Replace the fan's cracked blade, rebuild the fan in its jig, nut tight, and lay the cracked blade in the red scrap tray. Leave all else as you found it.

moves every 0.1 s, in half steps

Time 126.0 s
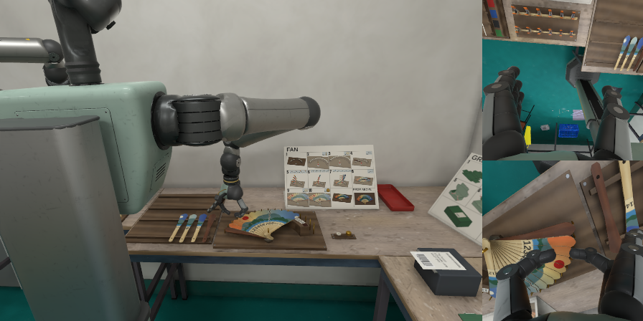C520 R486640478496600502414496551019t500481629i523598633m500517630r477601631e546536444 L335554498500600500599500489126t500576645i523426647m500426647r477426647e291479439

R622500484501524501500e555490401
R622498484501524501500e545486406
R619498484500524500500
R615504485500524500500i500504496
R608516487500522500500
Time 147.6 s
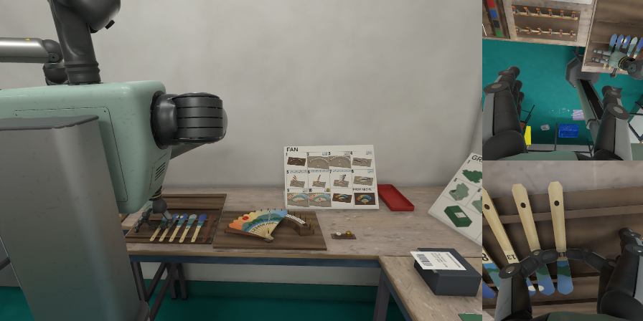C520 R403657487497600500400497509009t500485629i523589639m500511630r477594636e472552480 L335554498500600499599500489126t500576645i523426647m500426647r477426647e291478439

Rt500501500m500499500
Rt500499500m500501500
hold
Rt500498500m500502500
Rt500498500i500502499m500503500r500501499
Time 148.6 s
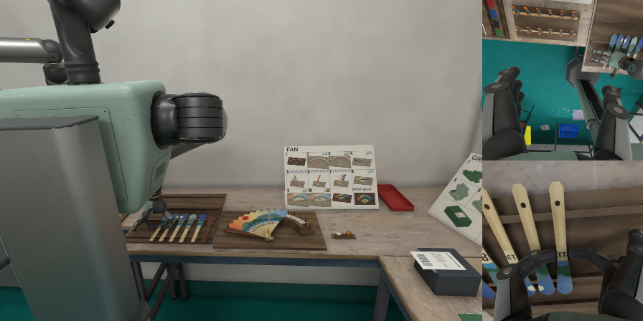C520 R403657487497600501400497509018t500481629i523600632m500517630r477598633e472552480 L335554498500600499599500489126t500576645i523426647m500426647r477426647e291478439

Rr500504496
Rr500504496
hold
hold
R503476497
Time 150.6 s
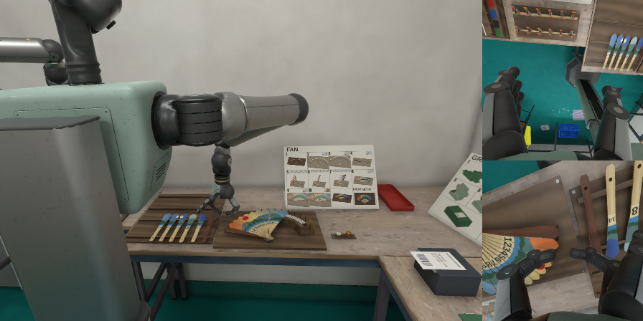C520 R477640481496600502406495534019t500481629i523602630m500517630r477603629e540534453 L335554498500600499599500489126t500576645i523426647m500426647r477426647e291479439

R625498487499512501500
R625500487500512500500
R622500487500512500500
R622502487500512500500e537488418
R615510488500512500500
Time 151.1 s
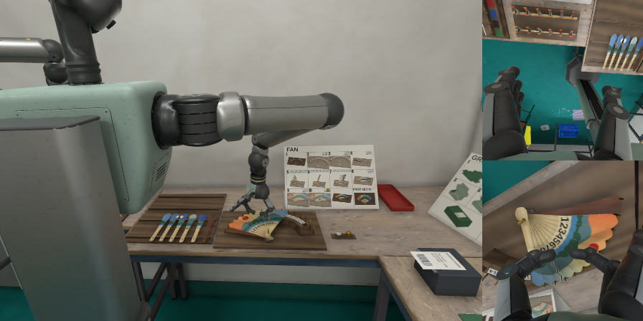C520 R511641478495600502410495544019t500481629i523602630m500517630r477603629e555531427 L335554498500600500599500489126t500576645i523426647m500426647r477426647e291479439

R598524491500510500500
R562538492500506500500
R525542497501502499500
R506530497
hold
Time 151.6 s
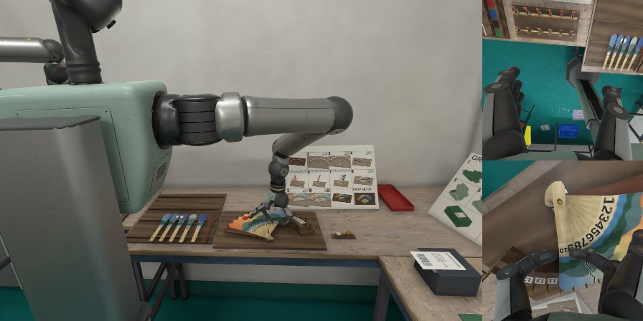C520 R525650476495600502413495548019t500481629i523602630m500517630r477603629e557534421 L336554498500600499599500489126t500576645i523426647m500426647r477426647e291478439

R497498500
hold
hold
hold
hold
R496498499
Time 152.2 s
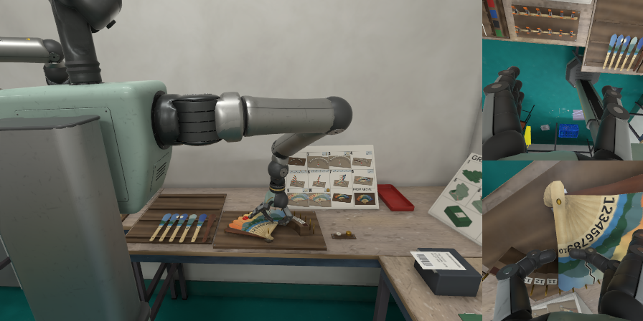C520 R525650477495600502413495548019t500481629i523602630m500517630r477603629e557534421 L335554498500600500599500489126t500576645i523426647m500426647r477426647e291478439

hold
hold
hold
R499500499
R500504497500502500500
R500508497
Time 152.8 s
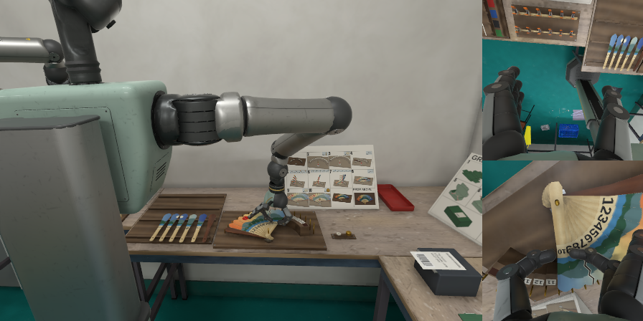C520 R525650477495600502413495548019t500481629i523602630m500517630r477603629e557534421 L335554498500600500599500489126t500576645i523426647m500426647r477426647e291478439

R500510497
R500508497
R500508497
R500498497
Rm500501502
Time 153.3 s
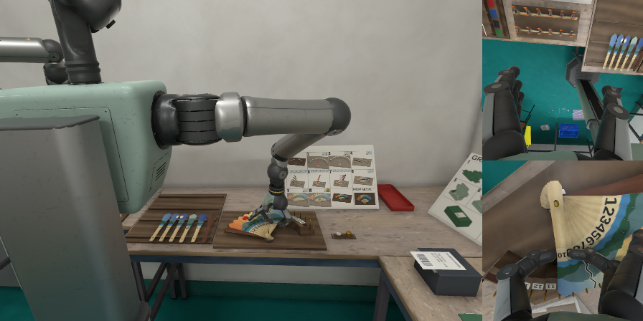C520 R525652476495600502413495549018t500481629i523602630m500517630r477603629e557535422 L335554498500600500599500489126t500576645i523426647m500426647r477426647e291478439

hold
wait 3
Rt500502500m500498500
Rt500505500m500495500
hold
Rt500504500m500495500
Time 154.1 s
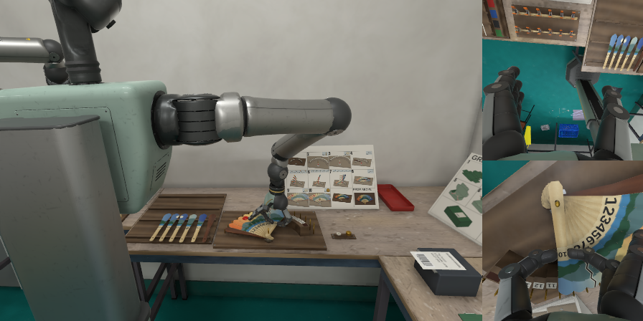C520 R525651476495600502413495549012t500484629i523602630m500514630r477603629e557535422 L335554498500600499599500489126t500576645i523426647m500426647r477426647e291478439

Rt500503500m500495500
Rt500499500m500500501
Rt500500498i500498502m500497498r500497503
Rt500501498i500495505r500495504
R501496499t500502499i500494505m500496498r500494505
R500486497r500494505
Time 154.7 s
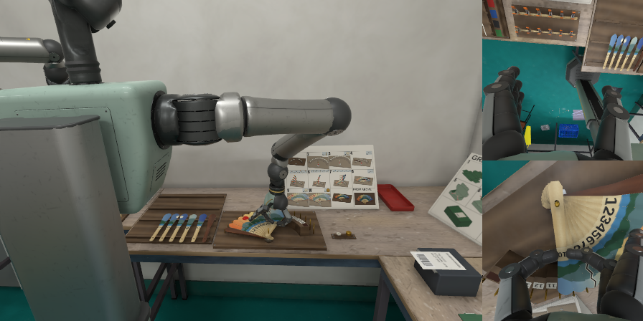C520 R525651476495600502413495549009t500485628i523598633m500512630r477598632e557534422 L335554498500600499599500489126t500576645i523426647m500426647r477426647e291478439

R499474499i500496503r500494504
R499468499i500496503r500493505
R496466499i500496503r500494504
R493462499
R480464500500498500500
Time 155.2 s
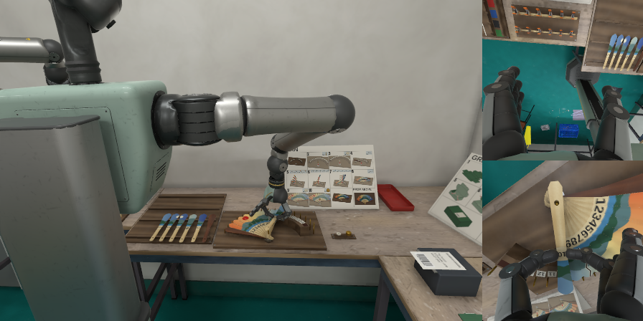C520 R524643476495600503413495549009t500485629i523593637m500512630r477590638e558532419 L335554498500600500599500489126t500576645i523426647m500426647r477426647e291478439

R442476507500494500500
R404492508499492499500
R385498509499490499500e470502583
R378498510500488500500e460504590
R380498509500490500500e451508593
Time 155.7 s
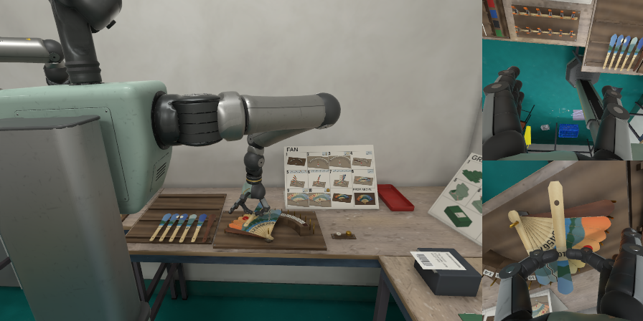C520 R500640479496600502409495542009t500485629i523592637m500512630r477590639e552532434 L335554498500600499599500489126t500576645i523426647m500426647r477426647e291478439

R381500508500490500500e444508594
R381498508500488500500
R383496509500488500500
R381500508500488500500
R380500509500490500500
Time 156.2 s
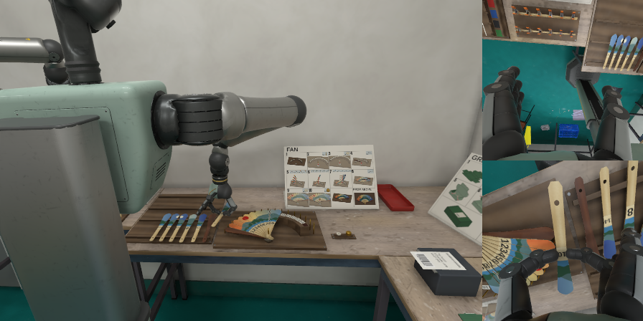C520 R468641481496600501405496532009t500485629i523592637m500512630r477589639e534536459 L335554498500600500599500489126t500576645i523426647m500426647r477426647e291478439

R381498510500490500500e398508578
R383498509500488500500
R383498509501488499500
R381500508501490499500
R380498509500490500500
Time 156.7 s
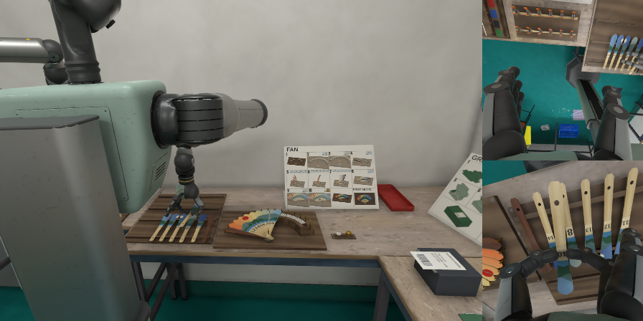C520 R435641484497600501403497523009t500485629i523592638m500512630r477589639e505539477 L335554498500600499599500489126t500576645i523426647m500426647r477426647e291478439

R383498509500490500500e385506532
R385498509501488501500e385504523
R385500509501488501500e382504515
R388506506500490500500
R401518508503490500500
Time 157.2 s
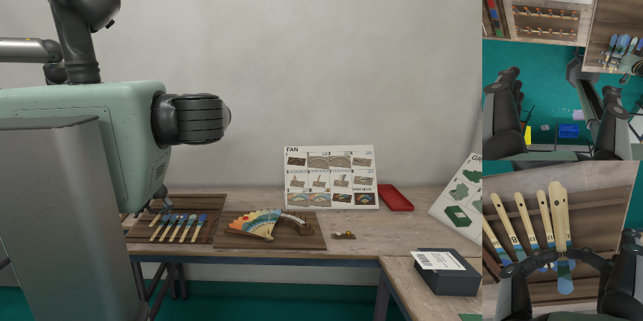C520 R404641487497600500401497513009t500485629i523592638m500512630r477589639e474541483 L335554498500600500599500489126t500576645i523426647m500426647r477426647e291478439

R435542505
R466558503501496501500
R490558501
R501548499
R503524497
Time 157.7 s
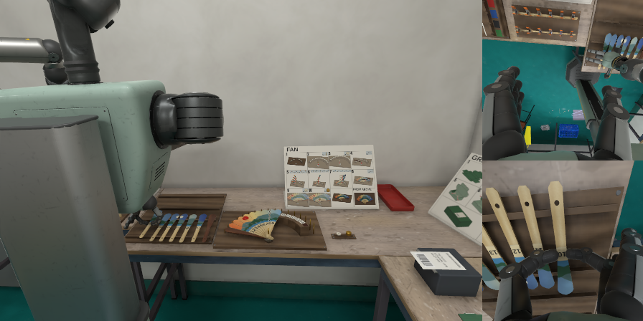C520 R394655488497600500400497509009t500485629i523592638m500512630r477589639e462550480 L335554498500600500599500489126t500576645i523426647m500426647r477426647e291478439

hold
hold
hold
hold
hold
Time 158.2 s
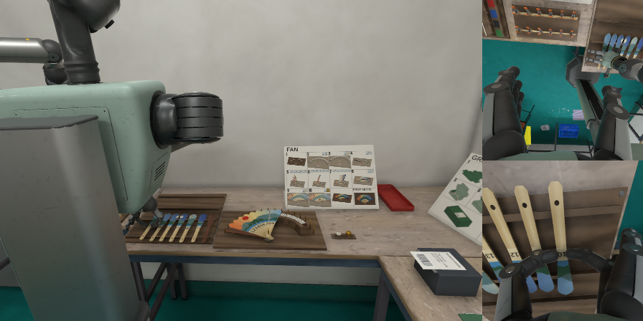C520 R393655488497600500400497509009t500485629i523592638m500512630r477589639e462550480 L335554498500600499599500489126t500576645i523426647m500426647r477426647e291478439

R504498499
R506498497
hold
hold
hold
R501502499
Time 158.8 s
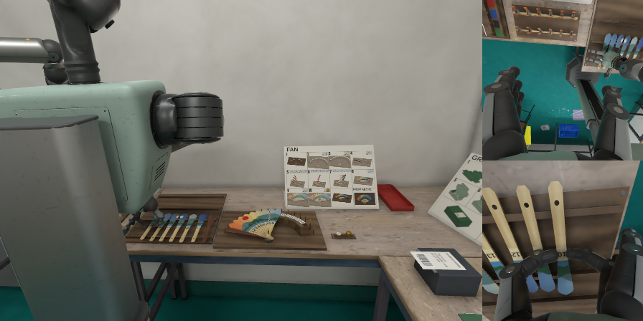C520 R394655488497600500400497509009t500485629i523592638m500512630r477589639e462550480 L335554498500600499599500489126t500576645i523426647m500426647r477426647e291478439

R500506497
R500508497
R501508499
R501508499
R503508497
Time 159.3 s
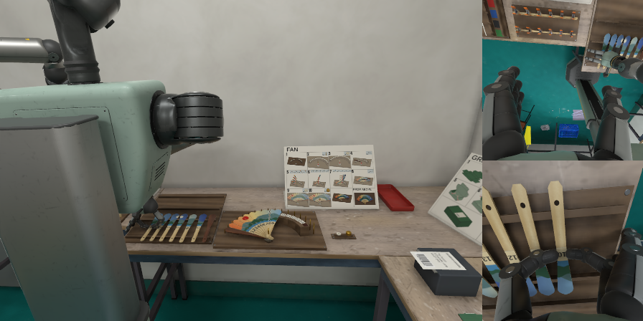C520 R394658488497600500401497509009t500485628i523592638m500512630r477589639e462552479 L335554498500600500599500489126t500576645i523426647m500426647r477426647e291478439

R503498497
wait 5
Rm500498499
Rt500501500m500499500
R500500497t500499500m500501500
hold
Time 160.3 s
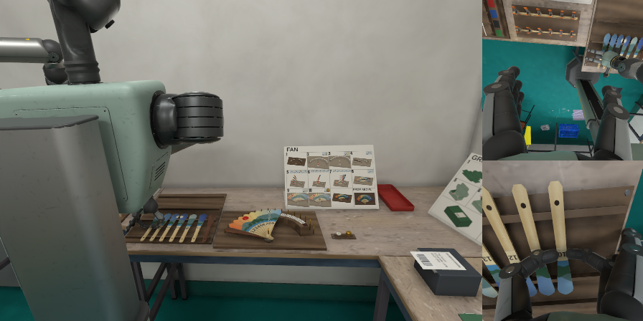C520 R394657488497600500400497509010t500485629i523592638m500512630r477589639e462552479 L335554498500600500599500489126t500576645i523426647m500426647r477426647e291478439

Rt500498500m500502500
Rt500498500m500502500
Rt500496500m500504500
Rt500497500i500504497m500504500r500505497
Rr500506496
Ri500504497
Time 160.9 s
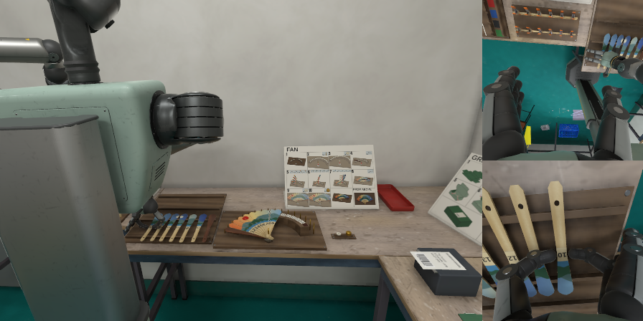C520 R394658488497600500400497509018t500481628i523595636m500517630r477593637e462552479 L335554498500600499599500489126t500576645i523426647m500426647r477426647e291478439

hold
Ri500502498r500502499
Ri500501499
hold
Rr500500499
R501490499r500499500
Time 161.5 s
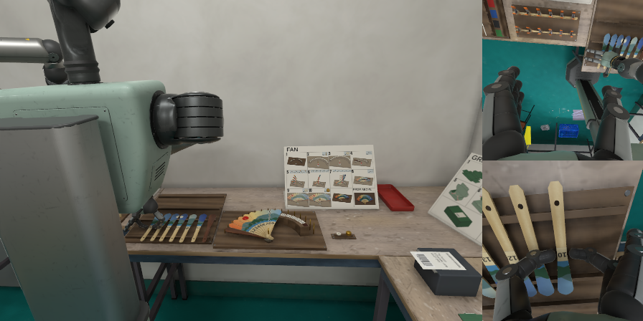C520 R394658488497600500400497509019t500481628i523597634m500517630r477597635e462552479 L335554498500600499599500489126t500576645i523426647m500426647r477426647e291478439

R501470499
R506446497i500502498r500501499
R513426496i500504497r500504497
R531426495500502500500i500504496
R569450491499504499500i500503497r500511490
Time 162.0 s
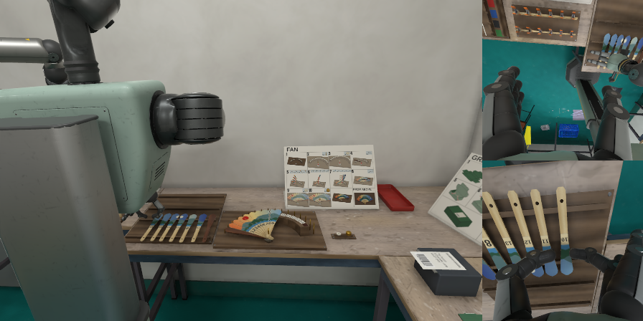C520 R397643487497600501401497510019t500481629i523602630m500517630r477593637e468544482 L335554498500600499599500489126t500576645i523426647m500426647r477426647e291478439

R603476491499506499500r500509492e598478505
R620492491500508500500i500504496r500508493e612484497
R622498487499508501500i500504496r500505495
R620498485499506501500r500503498
R620500488500506500500r500504496
